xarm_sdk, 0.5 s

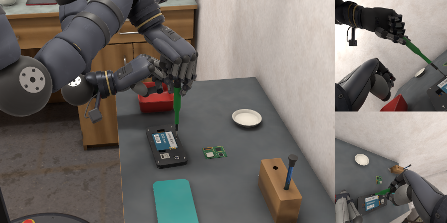R 472 -80 1020, -3 -15 -99, 93 -37 3, 2, tips 15 35 124, 16 59 125, 6 45 63, -10 43 56, -22 42 50. L 455 31 962, 82 31 -49, -51 -1 -86, 0, tips 21 -44 80, 18 -48 125, 6 -43 74, -10 -40 67, -22 -39 60. Base. Camera 509 -868 1489, -6 83 -56, 100 7 -1
right.set_servo_cartesian([472.4, -80.5, 1019.9, 178.4, 8.6, 67.9])
right.set_gripper_position(20)
right.move_thumb(15.3, 34.8, 124.2)
right.move_index(15.9, 59.1, 125.2)
right.move_middle(6.4, 45.0, 62.9)
right.move_ring(-10.3, 43.0, 55.9)
right.move_little(-22.1, 42.1, 50.4)
left.set_servo_cartesian([455.3, 31.2, 962.4, -119.7, 8.4, -74.1])
left.set_gripper_position(0)
left.move_thumb(20.9, -44.3, 80.4)
left.move_index(17.6, -47.9, 124.6)
left.move_middle(6.0, -43.4, 74.3)
left.move_ring(-10.1, -39.8, 66.6)
left.move_little(-22.3, -38.7, 59.9)
base.move(0.0, 0.0, 0.0)

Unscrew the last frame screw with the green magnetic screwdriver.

right.set_servo_cartesian([471.8, -81.6, 1015.3, 178.4, 8.6, 67.9])
right.set_gripper_position(0)
right.move_thumb(17.6, 55.8, 116.2)
right.move_index(19.3, 38.3, 116.5)
right.move_middle(6.3, 45.1, 63.0)
right.move_ring(-10.6, 42.4, 55.6)
right.move_little(-21.7, 42.2, 50.4)
left.set_servo_cartesian([455.3, 31.1, 962.5, -119.7, 8.4, -74.1])
left.move_thumb(21.0, -44.0, 79.8)
left.move_index(17.2, -47.6, 124.3)
left.move_middle(6.0, -43.2, 74.8)
left.move_ring(-10.1, -39.9, 66.5)
left.move_little(-22.1, -38.9, 60.0)
base.move(0.2, -0.1, 0.0)
